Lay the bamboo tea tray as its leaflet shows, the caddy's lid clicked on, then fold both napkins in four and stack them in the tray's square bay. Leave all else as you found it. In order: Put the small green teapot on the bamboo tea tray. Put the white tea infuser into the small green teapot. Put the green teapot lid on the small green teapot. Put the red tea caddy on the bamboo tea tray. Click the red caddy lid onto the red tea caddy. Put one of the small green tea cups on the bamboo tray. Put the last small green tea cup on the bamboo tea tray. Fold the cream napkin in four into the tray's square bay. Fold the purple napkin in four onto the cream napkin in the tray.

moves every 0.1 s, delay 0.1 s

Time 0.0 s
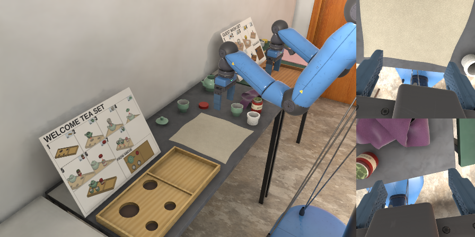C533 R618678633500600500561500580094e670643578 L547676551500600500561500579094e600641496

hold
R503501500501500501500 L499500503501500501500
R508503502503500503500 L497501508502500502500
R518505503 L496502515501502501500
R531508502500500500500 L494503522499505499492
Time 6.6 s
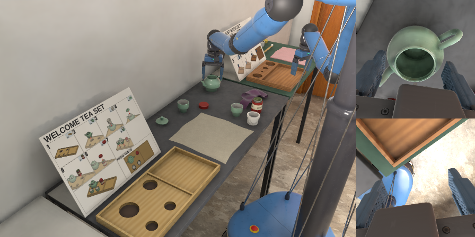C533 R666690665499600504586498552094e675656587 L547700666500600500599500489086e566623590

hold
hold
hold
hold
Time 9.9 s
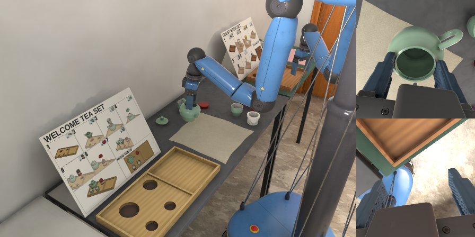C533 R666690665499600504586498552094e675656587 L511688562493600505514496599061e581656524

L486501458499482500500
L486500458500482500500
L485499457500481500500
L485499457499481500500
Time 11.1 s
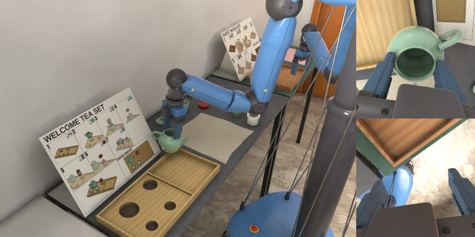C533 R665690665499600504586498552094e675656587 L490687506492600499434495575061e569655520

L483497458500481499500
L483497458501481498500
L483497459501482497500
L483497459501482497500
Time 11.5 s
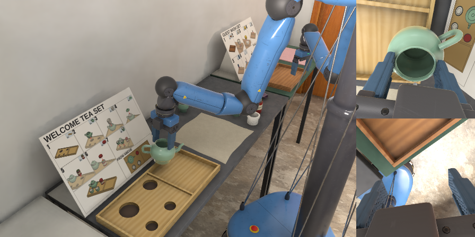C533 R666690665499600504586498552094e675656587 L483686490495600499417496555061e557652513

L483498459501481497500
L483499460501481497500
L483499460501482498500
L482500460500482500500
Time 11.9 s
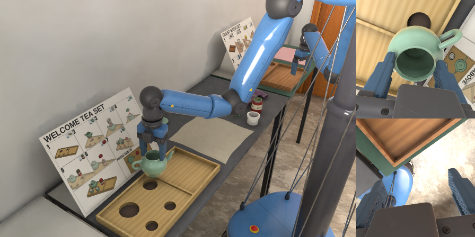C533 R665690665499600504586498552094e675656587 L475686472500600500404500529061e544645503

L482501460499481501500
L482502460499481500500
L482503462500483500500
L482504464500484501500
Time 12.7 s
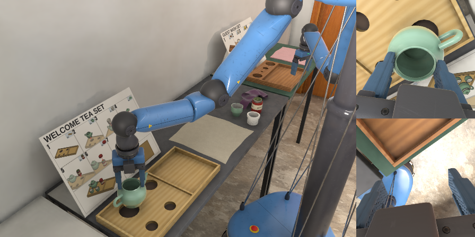C533 R665690665499600504586498552094e675656587 L461690442500600500402500481061e527626485

L497504496
L499501499
hold
hold
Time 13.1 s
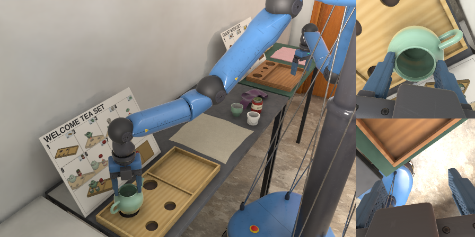C533 R665690665499600504586498552094e675656587 L459692440500600500402500481061e525624484

hold
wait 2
L499501500
L499503499
L499504499
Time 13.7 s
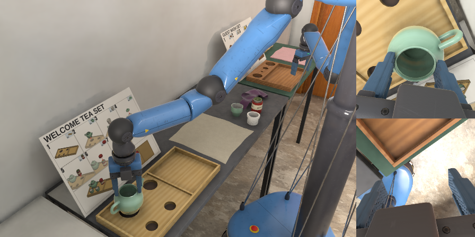C533 R665690665499600504586498552094e675656587 L459693440500600500402500481061e525624483

L499504499
L499504499
L500504500
L501504500
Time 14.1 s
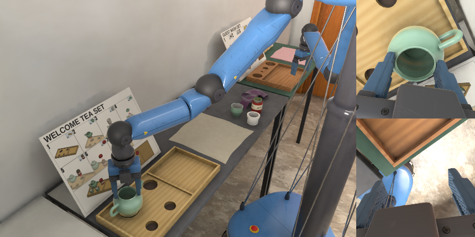C533 R665690665499600504586498552094e675656587 L459696439500600500402500481061e524622483

L500504500
L500504500
L500504500
L500504500
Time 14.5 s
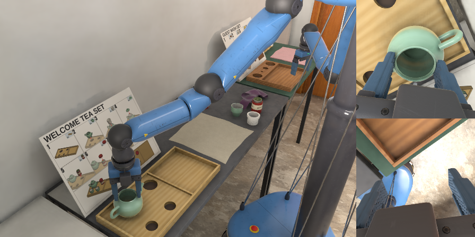C533 R665690665499600504586498552094e675656587 L459698439500600500402500481061e524621482

L500503500
hold
hold
L500500500
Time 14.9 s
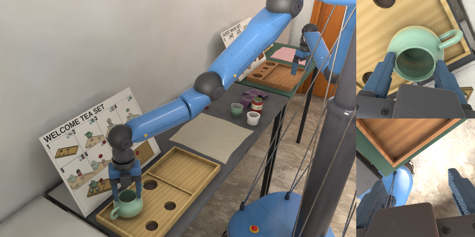C533 R666691665499600504586498552094e675656587 L459698439500600500402500481061e523621482

hold
hold
hold
hold
hold
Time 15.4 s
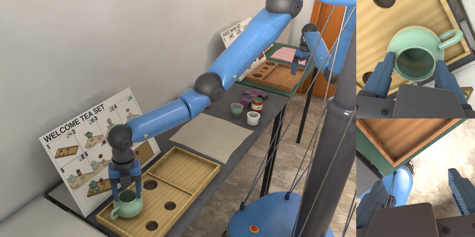C533 R666690665499600504586498552094e675656587 L459698439500600500402500481061e523621482

L500501500500500500525
hold
hold
hold
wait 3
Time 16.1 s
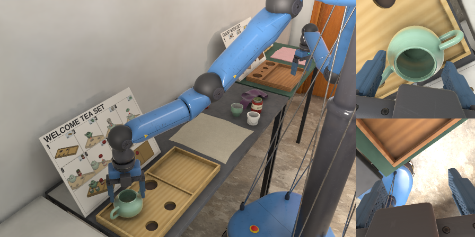C533 R665690665499600504586498552094e675656587 L459698439500600500402500481086e523621482

hold
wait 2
L501493501
L502487503
L507484512500501500500
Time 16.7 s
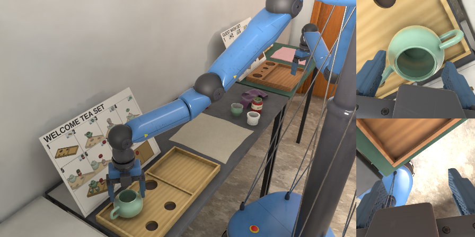C533 R665690665499600504586498552094e675656587 L459696440500600500402500481086e525623484

L514483524500502500494
L520485535500504500500
L523488542500507500500
L524492546500508500500
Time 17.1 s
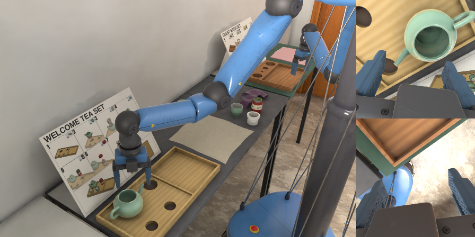C533 R666690665499600504586498552094e675656587 L466689451499600500401499485086e536638494

L524495548501508499500
L522498549501508499500
L521501549500508499500
L521502549500508500500
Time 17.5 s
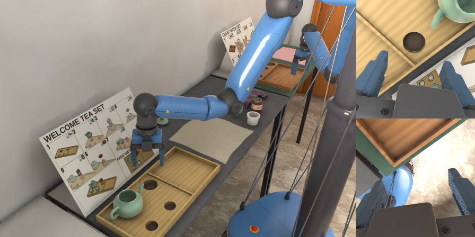C533 R666690665499600504586498552094e675656587 L476687472499600499400499498080e548648507

L520503549500509502500
L520504549500509502500
L520505548500508502500
L521506548500508501500
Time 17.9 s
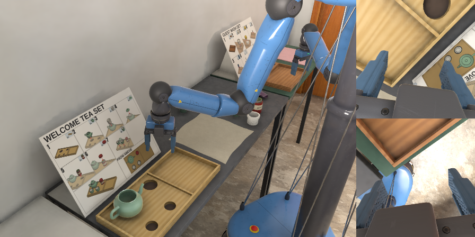C533 R666690665499600504586498552094e675656587 L485688494497600499401497511080e562654517

L522507548501508500500
L523508547501508499500
L524508546501508498500
L526507545501508498500
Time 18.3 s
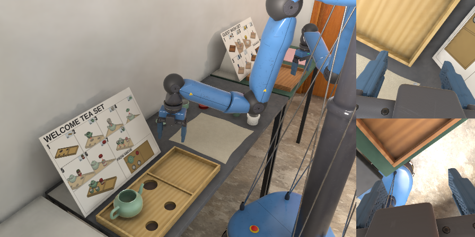C533 R666690665499600504586498552094e675656587 L496691515497600499403497523080e575656522

L529507544501508498500
L531508543501508498500
L532508541500508498500
L534507540500508499500
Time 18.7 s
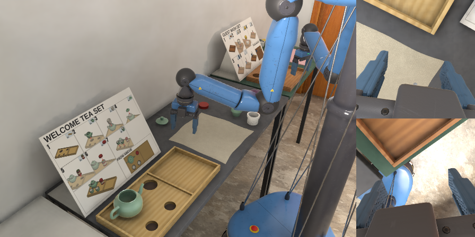C533 R666690665499600504586498552094e675656587 L511695536499600499407500536080e587656521

L536507538501508499500
L538506536501508499500
L539506535501508500500
L541506533501508500500
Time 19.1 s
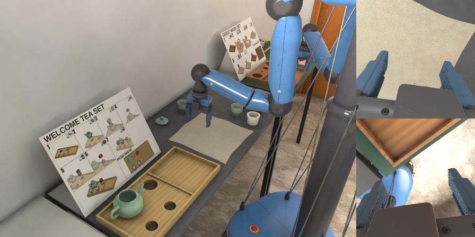C533 R666690665499600504586498552094e675656587 L525697550500600499411500546080e597655515

L542505532501508499500
L543504530501508499500
L545504528501508500500
L546503526501508500500
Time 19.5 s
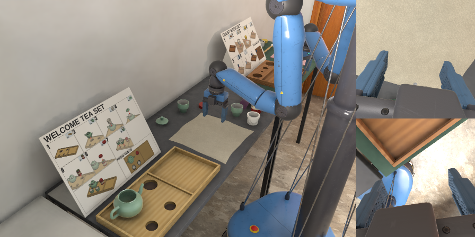C533 R666690665499600504586498552094e675656587 L544699563499600499418500557080e598653504

L546501525501508499500
L547500523501508499500
L549500521500508499500
L549499519500508499500
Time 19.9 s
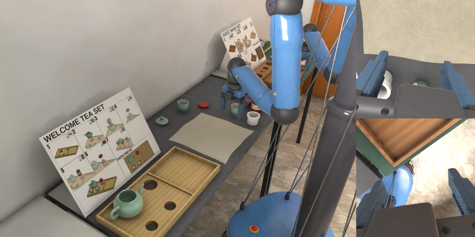C533 R666690665499600504586498552094e675656587 L568700574499600500426499568080e590653498

L547498518500508499500
L540498514501507499500
L531498511501505499500
L523498507
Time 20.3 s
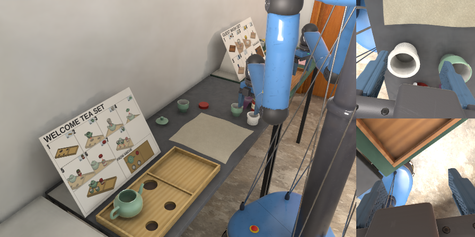C533 R666690665499600504586498552094e675656587 L584699580499600500433499574080e582654501

L517499505500501499500
L510499503
hold
hold
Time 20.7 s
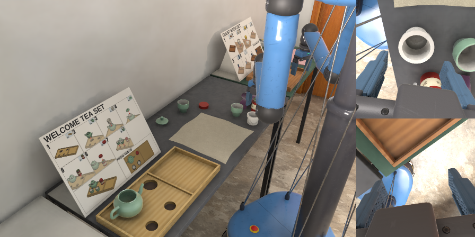C533 R666690665499600504586498552094e675656587 L590698581499600500434500575080e581654503

L498504498
L496509496
L495515495
L494519495
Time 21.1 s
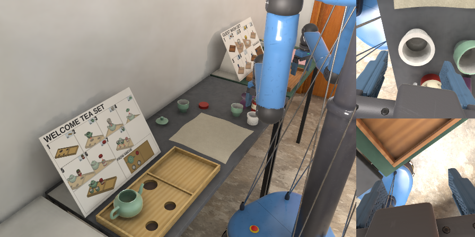C533 R666690665499600504586498552094e675656587 L589701580500600500434500575080e581654501

L496517497
L498512499
hold
L500501500
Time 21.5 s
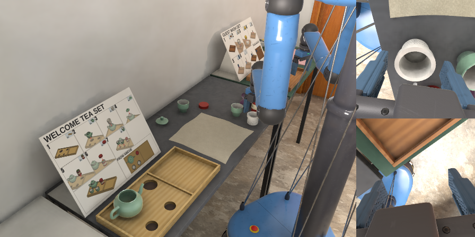C533 R666690665499600504586498552094e675656587 L588708579500600500434500575080e582654500

L500500500500500500470
hold
hold
hold
hold
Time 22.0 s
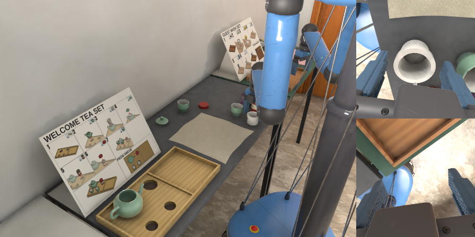C533 R666690665499600504586498552094e675656587 L588708579500600500434500575070e582654500

hold
hold
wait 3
L500493500
L497486499
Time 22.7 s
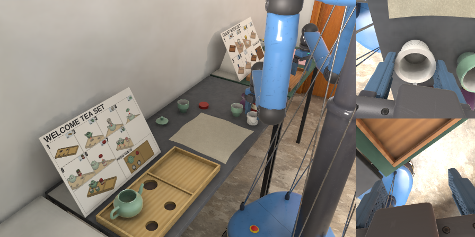C533 R666690665499600504586498552094e675656587 L588707579500600500434500575059e582654500

L483483496
L466483491
L455485488
L450489485
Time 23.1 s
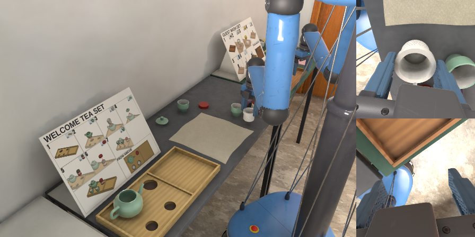C533 R666690665499600504586498552094e675656587 L577700577501600500434500575059e587653498

L448492481
L449494479
L450495477
L450496475
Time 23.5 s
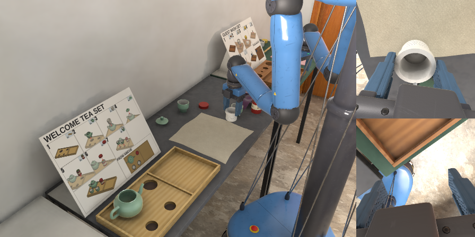C533 R666690665499600504586498552094e675656587 L555697569501600501434500575059e597653503

L451497472
L453498470
L455498467
L456498465
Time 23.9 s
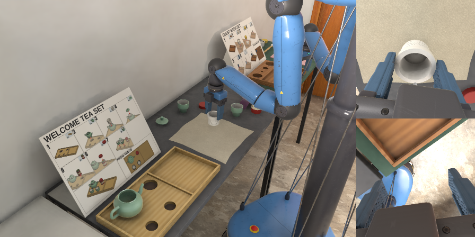C533 R666690665499600504586498552094e675656587 L534696557500600501434500575059e597655513

L457498464
L459497462
L461496460
L462496458499500501500
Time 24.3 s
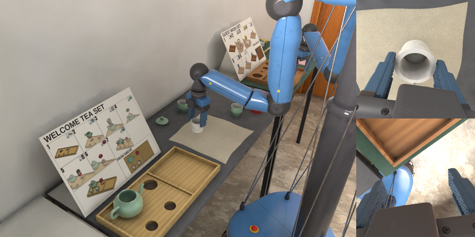C533 R666690665499600504586498552094e675656587 L515695541500600501434499575059e588656521

L464495457499500502500
L465493456499500503500
L467492455499500503500
L469492454499500503500
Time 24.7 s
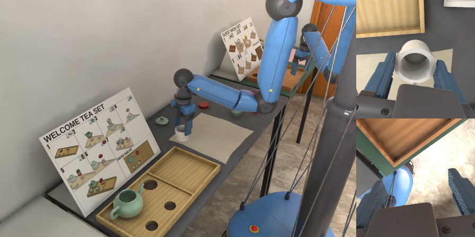C533 R666690665499600504586498552094e675656587 L499692522498600501434498575059e576656522

L471491452
L472490452498500501500
L473490451
L474490451
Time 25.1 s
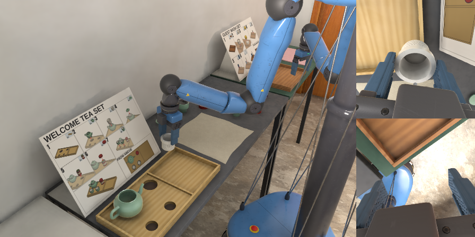C533 R666690665499600504586498552094e675656587 L485688499496600499434498576059e562654517

L476490450499500500500
L477490450499500499500
L478490450500500497500
L479491450501500496500
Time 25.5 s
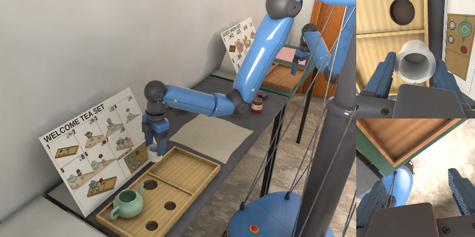C533 R666690665499600504586498552094e675656587 L475684477498600499434499576059e547647507

L479492450
L479494450
L479496451
L481497453
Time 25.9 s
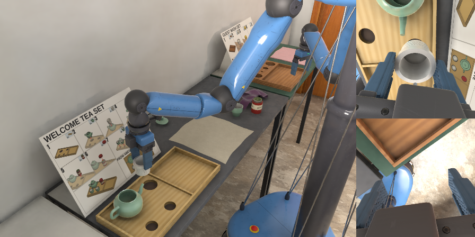C533 R665690665499600504586498552094e675656587 L465682455501600500434500576059e533636494

L484499461
L487501470
L491504480
L495506488
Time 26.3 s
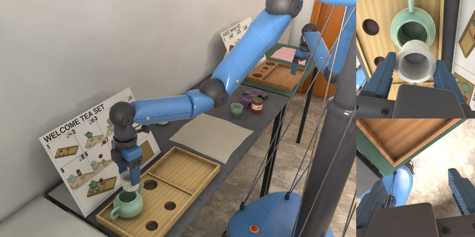C533 R665690665499600504586498552094e675656587 L460682442500600500434500575059e526625485

L498504495
hold
hold
L500500501
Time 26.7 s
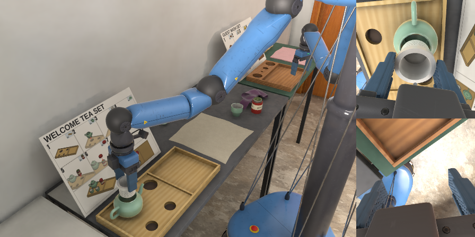C533 R666690665499600504586498552094e675656587 L459684440500600500434500575059e525624484

hold
hold
L500500501
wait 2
L500499500
hold
L500500499
L500502499
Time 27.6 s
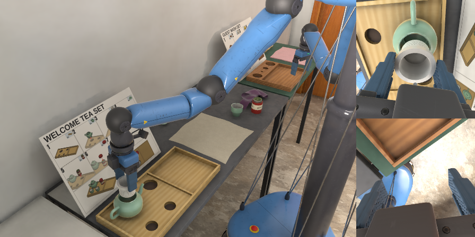C533 R666690665499600504586498552094e675656587 L459684440500600500434500576059e525624484

L500504498
L500505498
L500505499
L500504500
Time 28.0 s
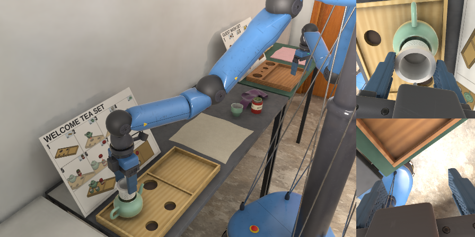C533 R665690665499600504586498552094e675656587 L459686439500600500434500576059e525624484

L500505500
L500505500
L500504500
L500505500
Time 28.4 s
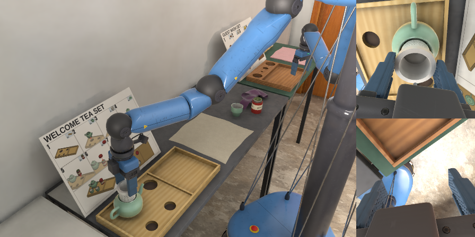C533 R666690665499600504586498552094e675656587 L458689439500600500434500576059e525624484

L500505500
L500505500
L500505500
L500505500
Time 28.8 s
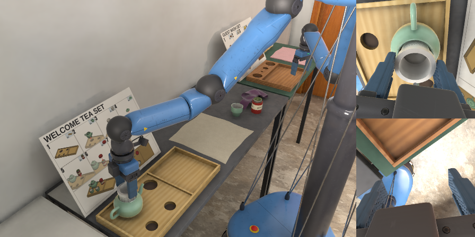C533 R666690665499600504586498552094e675656587 L458691439500600500434500576059e525623483

L500504500
L501505500
L501505500
L500505500
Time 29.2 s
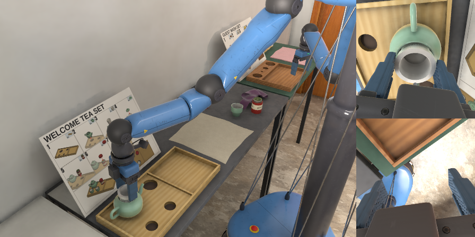C533 R666690665499600504586498552094e675656587 L458694439500600500434500576059e524623483

L500505500
L500505500
L500504500
L500503500
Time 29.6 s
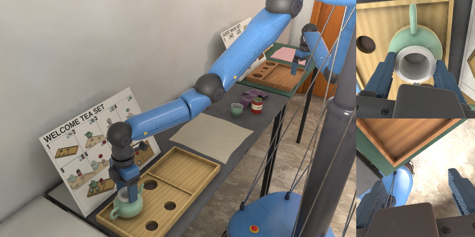C533 R665690665499600504586498552094e675656587 L458696439500600500434500576059e524622483

L500502500
hold
hold
L500501500500500500521
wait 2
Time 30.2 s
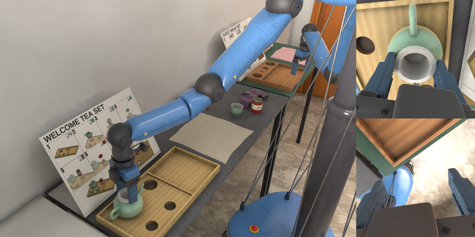C533 R666690665499600504586498552094e675656587 L458696439500600500434500576059e524622483

hold
hold
hold
hold
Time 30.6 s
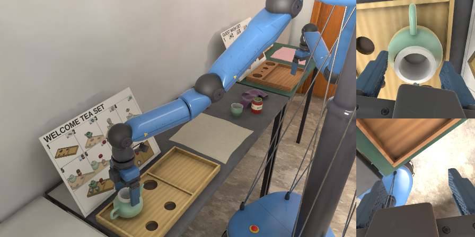C533 R666690665499600504586498552094e675656587 L458697439500600500434500576080e524622483

hold
hold
hold
L500499499
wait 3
L501493500
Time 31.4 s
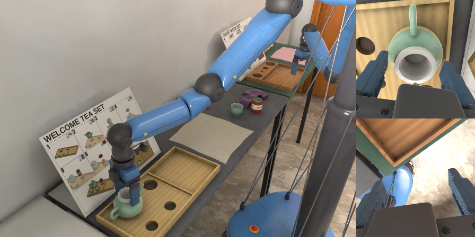C533 R666690665499600504586498552094e675656587 L458696439500600500434500576080e524622483

L502486503
L506483515
L511483529500500500464
L516486540
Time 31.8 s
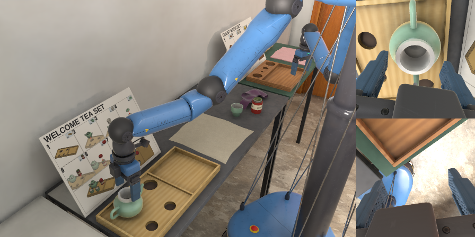C533 R665690665499600505586498552094e675656587 L461689446499600500435500576080e529630488

L519491547
L520495551
L519498551
L519501551
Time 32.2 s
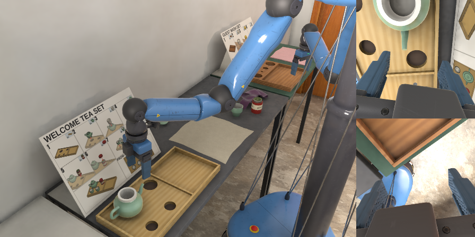C533 R666690665499600504586498552094e675656587 L470686467499600499434500576053e541643502

L519502551
L518503551
L516504552
L515505552500500501500
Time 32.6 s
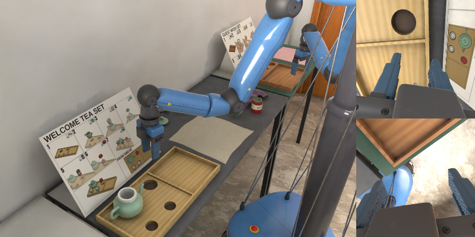C533 R666690665499600504586498552094e675656587 L478687489499600499434500576044e552650512

L513505552500500502500
L512505553
L510506553501500499500
L508507552
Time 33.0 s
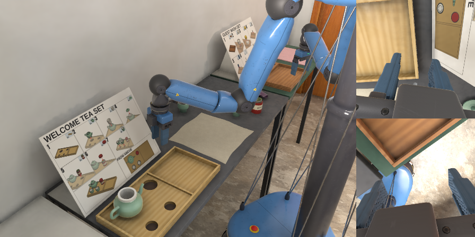C533 R666690665499600504586498552094e675656587 L483690512498600499434500576044e561654520

L507507553501500498500
L505507553
L503507554
L501508554
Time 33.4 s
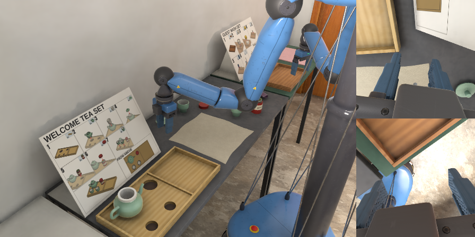C533 R665690665499600504586498552094e675656587 L486693536500600499434501576044e563654525

L499508553
L498509553
L496510553
L494510551
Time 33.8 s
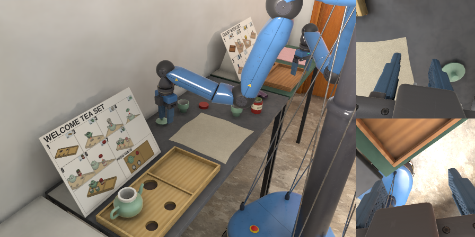C533 R666690665499600504586498552094e675656587 L486696556500600499434501576044e559653531

L493510548
L493509540
L494507532
L496505523
